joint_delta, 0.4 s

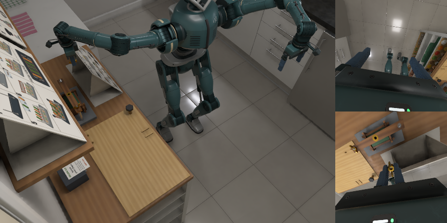R joints 142 55 52 81 62 87 -48, -93 -678 303, 0 0 -100, -99 12 0, 16. L joints 129 26 -119 65 124 -97 32, 540 210 391, 0 0 -100, 0 -100 0, 110. Torso joints 405. Base. Camera 1116 -825 1403, -50 30 -81, 51 86 1

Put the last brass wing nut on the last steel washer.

R502502499498500501500484 L501500500502500500502500 B453483524
